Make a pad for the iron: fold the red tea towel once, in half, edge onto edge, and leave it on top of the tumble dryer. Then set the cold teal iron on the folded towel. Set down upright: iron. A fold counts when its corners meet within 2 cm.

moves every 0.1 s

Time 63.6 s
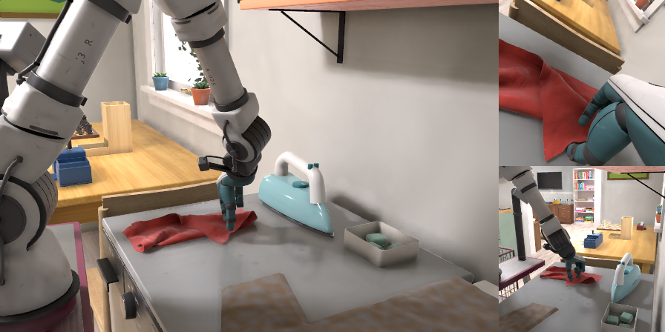C516 R491599491500600499477501597017t515525624i515569625m506544574r490541566e463468429

hold
R498499499500504500500
R496500498500508500500
R495501498500512500500
R494502497500514500500
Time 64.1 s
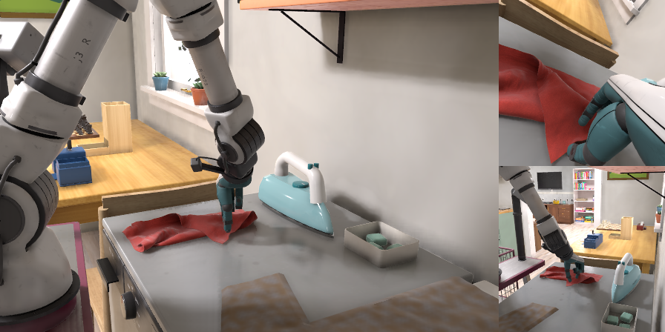C516 R490600490500600499489500599017t515525624i515569625m506544574r490541566e462468427

R495502497500515500500
R495503497500513499500
R496508498500509499500
R497512498500505500500
R499509499
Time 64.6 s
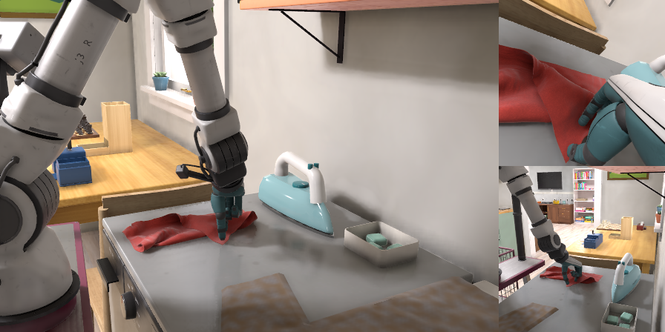C516 R489604489500600500506501600017t515525624i515569625m506544574r490541566e463468426

hold
hold
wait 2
R499501501
R499504501
R499505500
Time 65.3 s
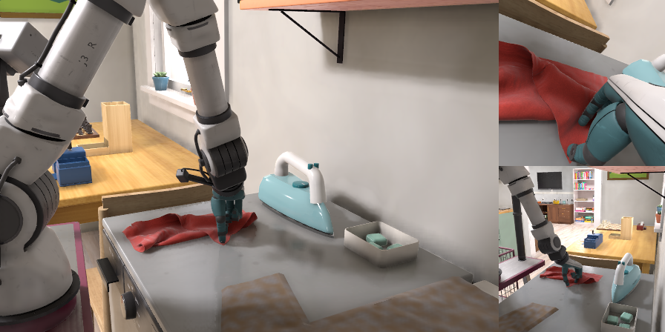C516 R489605489500600500506500600017t515524624i515569625m506544574r490541566e465469426

R498505499
R499499500
hold
hold
hold
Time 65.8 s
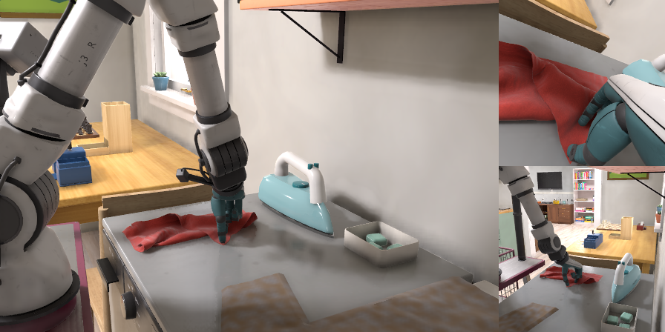C516 R489605489500600500506500600017t515524624i515569625m506544574r490541566e465469426

hold
hold
R499501500
R498502500
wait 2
R499502500
hold
Rt501504501i500496501
R499502501t500504500
